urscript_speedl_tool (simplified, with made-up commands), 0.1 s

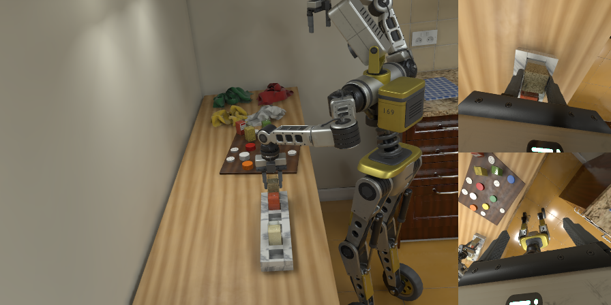R 351 456 2048, 0 100 0, 74 0 67, 110. L 53 882 1446, 0 100 0, 100 0 -8, 43. Base. Camera 974, -6 45 89, 99 13 0

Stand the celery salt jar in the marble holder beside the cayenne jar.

right: speedl(in_tool([0.000, 0.000, 0.000, 0.00, 0.00, 0.00]), a=5)
right: rq_move(0)
left: speedl(in_tool([0.003, 0.001, 0.023, 0.00, 0.00, 0.00]), a=5)
left: rq_move(177)
set_base([0.000, 0.000, 0.00])
